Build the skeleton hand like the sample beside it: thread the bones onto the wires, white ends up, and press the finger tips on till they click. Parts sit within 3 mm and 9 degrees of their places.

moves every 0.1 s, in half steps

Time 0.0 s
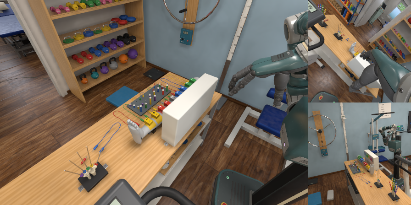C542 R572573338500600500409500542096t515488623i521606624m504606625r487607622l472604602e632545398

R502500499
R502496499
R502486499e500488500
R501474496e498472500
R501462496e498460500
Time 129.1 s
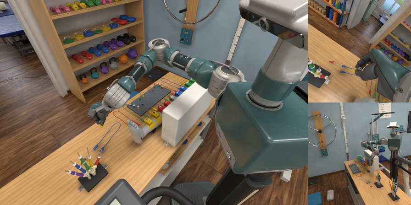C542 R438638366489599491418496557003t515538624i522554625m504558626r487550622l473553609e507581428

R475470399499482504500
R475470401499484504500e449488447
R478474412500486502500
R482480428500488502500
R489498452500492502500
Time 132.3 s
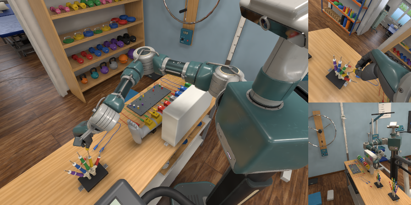C542 R430641340488599490410493544004t515538624i521555625m504558626r487550622l473553609e491583409

R496562491t500499500i500501500m500501500
R496560491r500501500l500501500
R498546493t500501500i500499500m500499500r500501500l500501500e495518488
R499526496t500501500i500501500m500500499
Rt500499500i500502500m500502500r500503500l500503500
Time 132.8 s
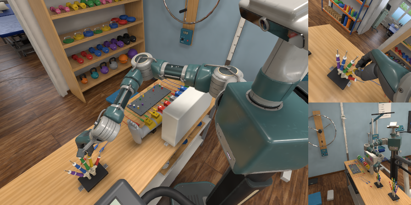C542 R428653339488599490410493544007t515536625i521556625m504560626r487551622l473554609e490589406

R502502499t500494499i500508499m500506499r500508500l500507500
Rt500493499i500508500r501509499l500507500
Rt500495500i500505500m500502500r500510500l500507500
Rt500499500m500499500r500506500l500506500
hold
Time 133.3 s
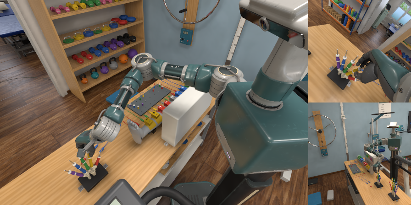C542 R428654339488599490410493544018t515530624i521563625m504564625r487563622l473564609e490589406

hold
R506476499t500499500i500501500m500501500r500501500l500502500
R510452502t500498500i500502500m500502500r500502500l500503500
R510436509500502500500
R511436515
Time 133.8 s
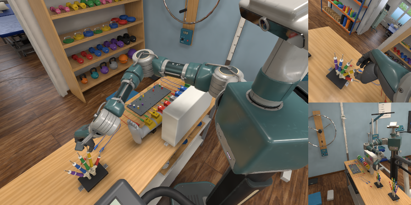C542 R430645340488599490411493544021t515529624i521565625m504565625r487565622l473567609e491585408

R515458532500508500500r500501500e516478527
R520484552500514498500e524486537
R527504576500518498500e536500548
R531512594500522498500e547502561
R535516603499526498500
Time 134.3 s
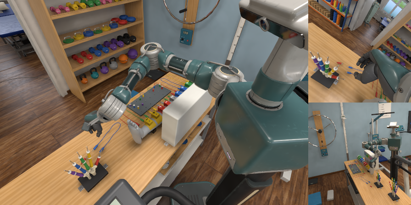C542 R436642359487599492419494558021t515529624i521565625m504565625r487566622l473568609e499583420

R535516603499526496500
R535514601501526496500
R535518601501526496500e562500552
R538518600501526496500e561498546
R542520601501526496500e565500545
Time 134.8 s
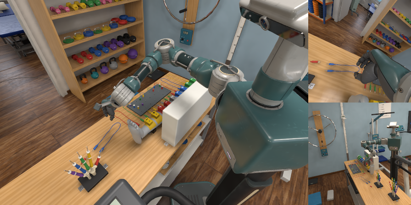C542 R445647387489599494435497576021t515529624i521565625m504565625r487566622l473568609e515584434

R544520599500526498500e568504541
R546518600500526498500e569500537
R549520596501526496500
R551522595501526496500
R554522593500526498500
